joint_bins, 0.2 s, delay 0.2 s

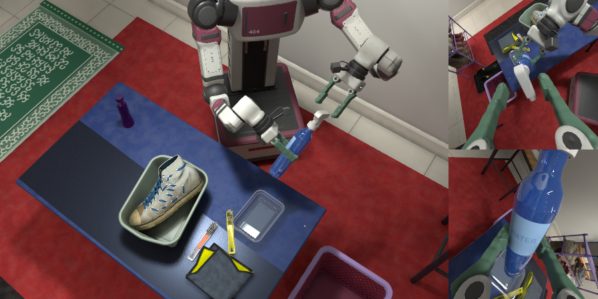R joints 29 2 99 -144 77 -73, 536 0 241, 58 61 -53, 78 -23 59, 41. L joints 48 37 107 -105 102 161, 464 116 377, 36 -61 -70, -90 -44 -8, 56. Torso joints 460. Camera 1237 -305 1570, -49 6 -87, 16 99 -2

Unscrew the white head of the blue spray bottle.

128 128 128 128 128 128 83 128 128 127 128 128 48 144 128
